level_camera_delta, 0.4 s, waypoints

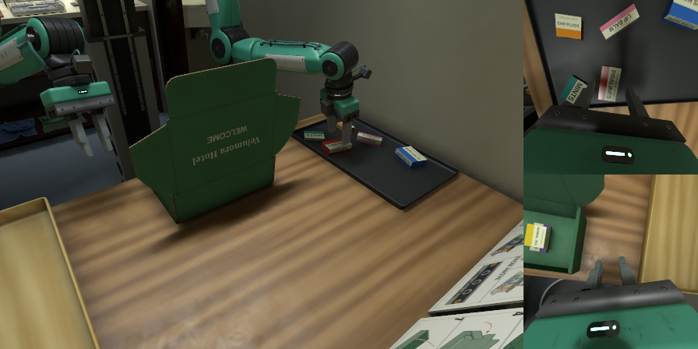R -310 368 553, 27 88 -38, -58 -17 -79, 30. L 229 459 800, 19 98 8, 39 0 -92, 59. Base. Camera 1279, 2 61 80, 100 -4 0

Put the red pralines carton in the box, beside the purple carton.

R500500500 L499538500500500500500 B500500500
